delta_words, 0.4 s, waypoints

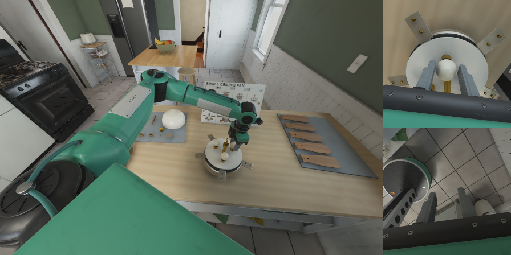R 580 379 -199, 0 100 0, 86 0 -52, 38. L 216 529 399, 0 100 0, 9 0 -100, 41. Base. Head 30 45. Camera 680, 0 71 71, 100 0 0

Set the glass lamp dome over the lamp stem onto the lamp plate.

R right 0 tipaway 0 L left 7 up 59 away 6 ccw 2 open 13 B500500500
